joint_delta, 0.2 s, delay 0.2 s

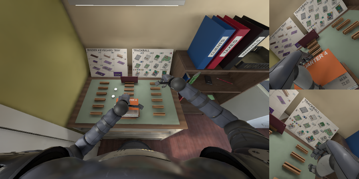R joints 29 44 -43 113 16 -69 52, 558 -215 175, 18 0 -98, 98 -2 18, 20, tips 15 29 124, 21 64 126, 4 65 125, -13 65 122, -28 67 109. L joints 5 13 -44 119 -15 -84 44, 425 52 107, 6 0 -100, -100 1 -6, 87, tips 15 5 125, 21 -97 126, 4 -96 125, -12 -96 121, -27 -93 108. Torso joints 864. Base. Head 0 54. Camera 123 0 716, 58 0 -81, 0 -100 0

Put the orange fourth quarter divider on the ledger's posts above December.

R500500500501500499500499t500500500m500500500r500500500l500500500 L486517509530548489500485t500496500i500502500m500499500r500501500l500500501 B500500500
